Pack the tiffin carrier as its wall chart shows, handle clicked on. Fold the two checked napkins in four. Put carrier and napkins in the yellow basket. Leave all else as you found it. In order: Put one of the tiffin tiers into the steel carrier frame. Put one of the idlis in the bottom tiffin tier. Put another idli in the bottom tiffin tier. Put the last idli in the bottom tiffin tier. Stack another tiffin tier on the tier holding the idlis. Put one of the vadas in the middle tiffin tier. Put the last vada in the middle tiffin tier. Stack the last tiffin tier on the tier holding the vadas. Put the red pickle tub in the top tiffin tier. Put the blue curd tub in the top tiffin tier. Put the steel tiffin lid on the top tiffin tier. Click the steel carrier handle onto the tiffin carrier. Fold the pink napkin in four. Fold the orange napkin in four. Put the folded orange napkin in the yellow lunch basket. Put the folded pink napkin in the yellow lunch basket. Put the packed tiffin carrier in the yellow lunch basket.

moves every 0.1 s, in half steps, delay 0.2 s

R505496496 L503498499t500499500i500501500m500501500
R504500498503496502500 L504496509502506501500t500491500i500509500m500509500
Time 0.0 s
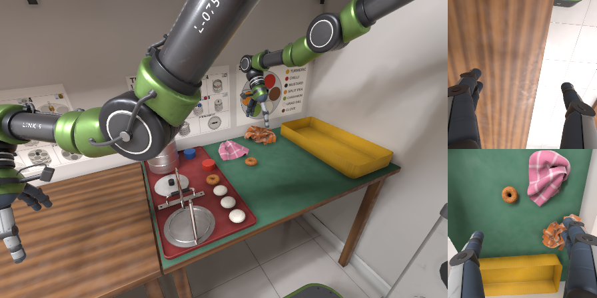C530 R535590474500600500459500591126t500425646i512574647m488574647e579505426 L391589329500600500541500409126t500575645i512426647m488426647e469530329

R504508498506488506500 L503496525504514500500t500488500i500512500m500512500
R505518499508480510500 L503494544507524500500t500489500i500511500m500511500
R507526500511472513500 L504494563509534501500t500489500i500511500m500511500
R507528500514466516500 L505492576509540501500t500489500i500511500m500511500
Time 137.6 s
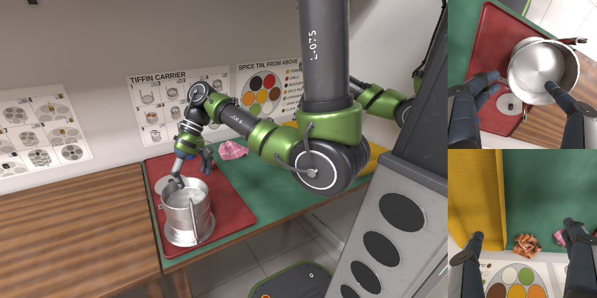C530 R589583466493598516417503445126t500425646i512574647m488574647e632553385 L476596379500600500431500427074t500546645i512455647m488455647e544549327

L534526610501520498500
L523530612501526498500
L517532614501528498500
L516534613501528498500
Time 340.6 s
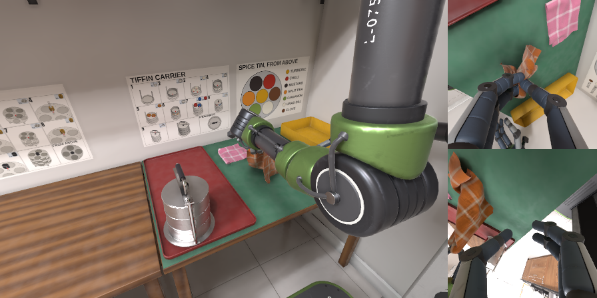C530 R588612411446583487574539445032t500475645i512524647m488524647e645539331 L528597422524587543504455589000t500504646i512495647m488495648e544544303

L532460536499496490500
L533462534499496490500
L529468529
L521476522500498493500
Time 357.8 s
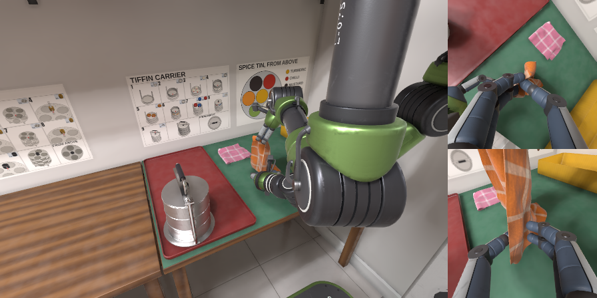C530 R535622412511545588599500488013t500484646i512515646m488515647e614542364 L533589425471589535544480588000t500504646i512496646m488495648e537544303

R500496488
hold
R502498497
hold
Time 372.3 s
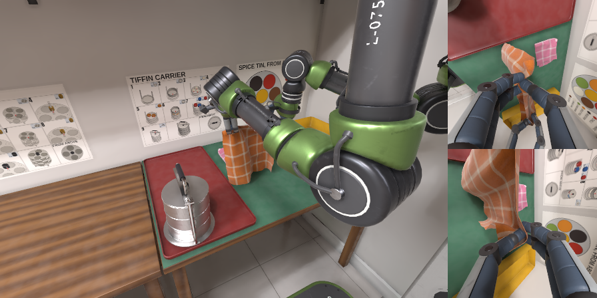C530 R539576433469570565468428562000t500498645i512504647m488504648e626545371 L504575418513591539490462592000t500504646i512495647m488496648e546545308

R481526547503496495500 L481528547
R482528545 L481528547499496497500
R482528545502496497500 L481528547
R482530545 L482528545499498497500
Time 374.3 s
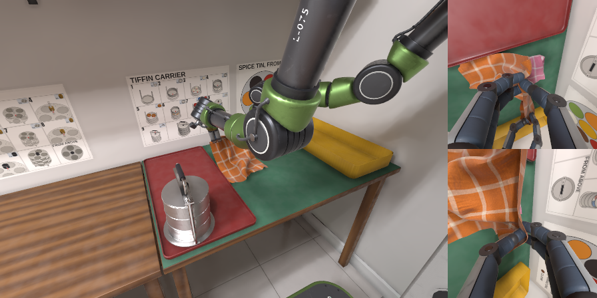C530 R523604470471569566462428558000t500498645i512504647m488505648e601533393 L488603455515591539486463592000t500504646i512495647m488496648e525542343

hold
hold
hold
hold
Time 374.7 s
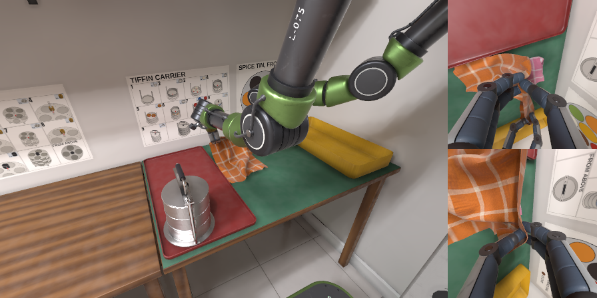C530 R522605472471569566462428558000t500498645i512504647m488505648e599532395 L488605457515591539486463592000t500504646i512495647m488496648e524541345

hold
hold
R503498499 L503498499
L503496499
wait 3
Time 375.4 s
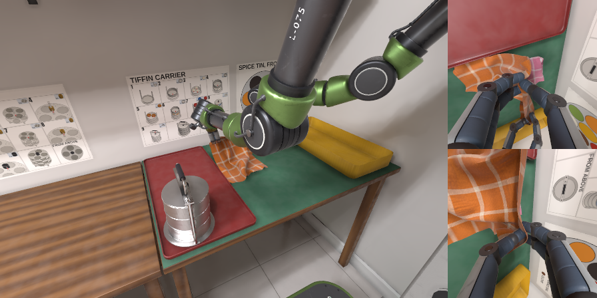C530 R522605472470569566462428558000t500498645i512504647m488505648e599531395 L488605457515591539486463592000t500504646i512495647m488496648e524541345

R506486490 L506488490
R511474478 L511474478
R516460465 L516460463
R521450454 L519450453
R523444451 L521444450
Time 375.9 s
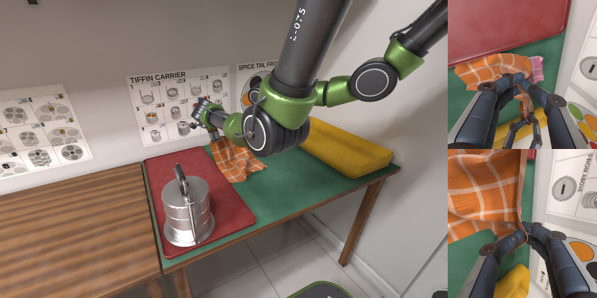C530 R523604471470569566462428558000t500498645i512504647m488505648e600533394 L488603456515591539486463592000t500504646i512495647m488496648e525542344

R524442449 L521442450
R524442449 L521442450
R524442449 L521442450
R522444448502500501500 L521442447
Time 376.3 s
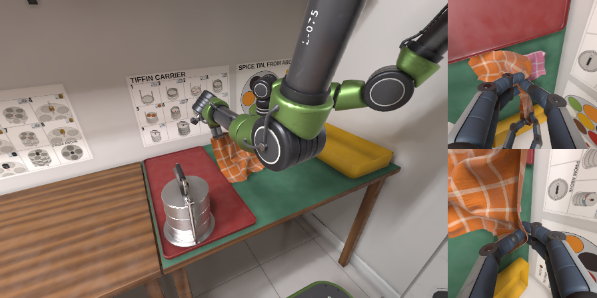C530 R526595464470569566462428558000t500498645i512504647m488505648e607537388 L491594448514591539486463592000t500504646i512495647m488496648e529544335

R519444446503502502500 L519442446
R519444446 L517442445
R517444445505502503500 L517442445
R517444445504502505500 L517442445500500500500
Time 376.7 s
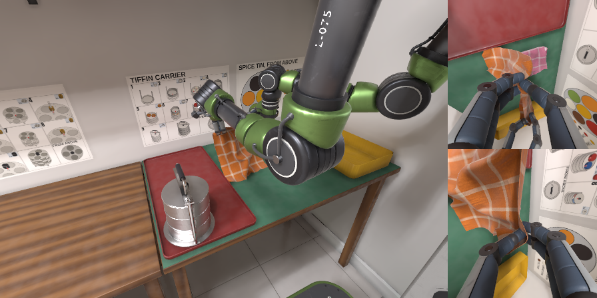C530 R529586455470569566463428558000t500498645i512504647m488504648e612540382 L494585440514591539486463592000t500504646i512495647m488496648e533545328

R517444445504502505500 L517444445
R518448443504502505500 L517446442
R519452439504502505500 L518450440499502502500
R517460433504502505500 L516458435495506504500
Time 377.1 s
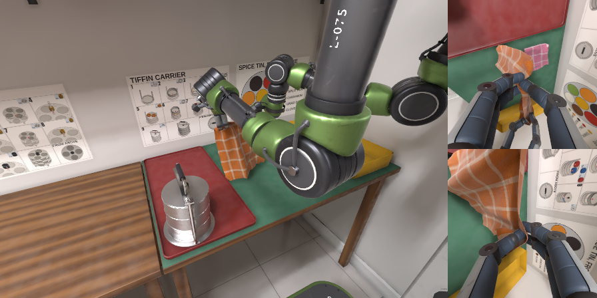C530 R532577446469567568465426557000t500498645i512504647m488504648e617542377 L497576431514591539486463592000t500504646i512495647m488496648e538546321

R518468429504504505500 L517466431490508508500
R517474426504504505500 L516472428488510509500
R517478426504502505500 L516476428488512509500
R515482425504502505500 L517482426489510510500
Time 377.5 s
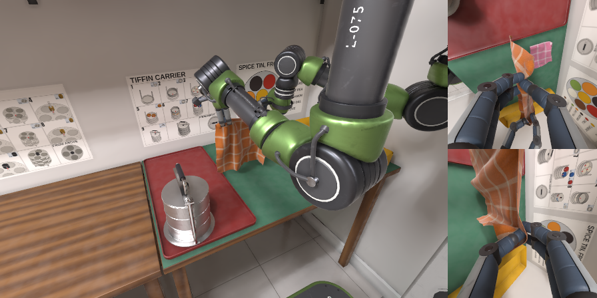C530 R534570436469564570468423556000t500498645i512504647m488504648e622544372 L499569420513592537488464593000t500504646i512495647m488496648e542545315

R518490424 L516488423490508508500
R519498423 L519496423494506506500
R520508425502500501500 L520504425
R517510438 L517508438
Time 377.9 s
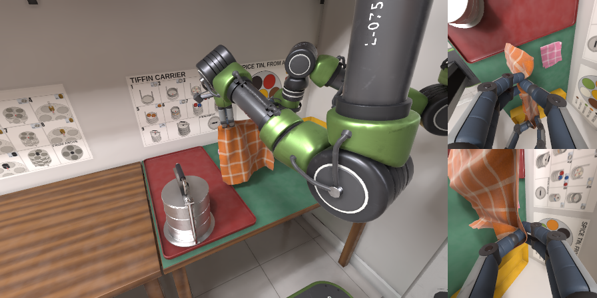C530 R537567423468562572471421555000t500498645i512504647m488504648e628545368 L502566408510595531495470595000t500504646i512495646m488496648e547545309

R514508454 L512508453
R509504473 L507504474
L503502488
hold
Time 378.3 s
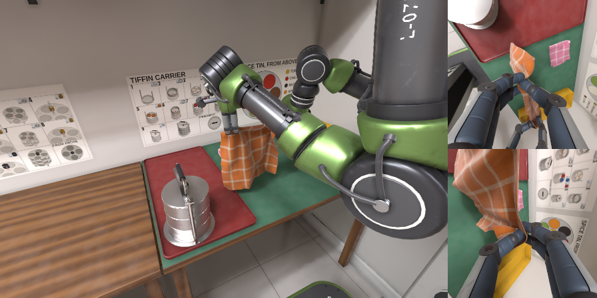C530 R539568413468561572471421554000t500498645i512504647m488504648e633545366 L504567397509595529497471596000t500504646i512495646m488496648e554542302

hold
hold
hold
hold
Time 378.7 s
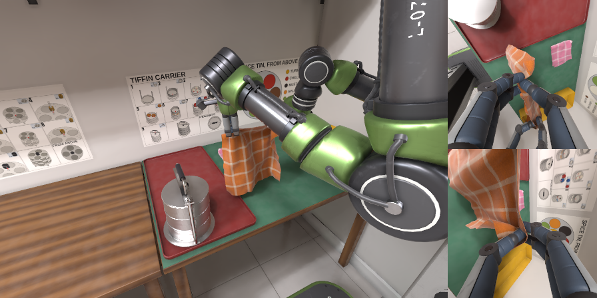C530 R540568411468561572471421554000t500498645i512504647m488504648e634546366 L504567396509595529498471596000t500504646i512495646m488496648e555542301

hold
hold
hold
hold
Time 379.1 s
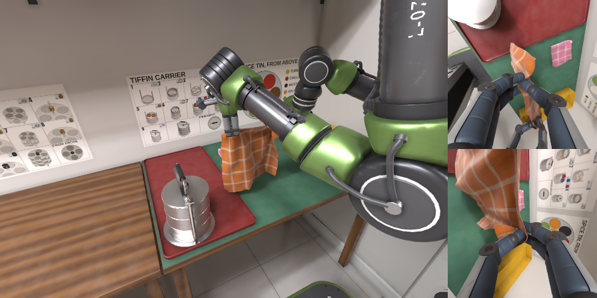C530 R540568411468561572471421554000t500498645i512504647m488504648e634546366 L504567396509595529498471596000t500504646i512495646m488496648e555542301

hold
hold
hold
hold
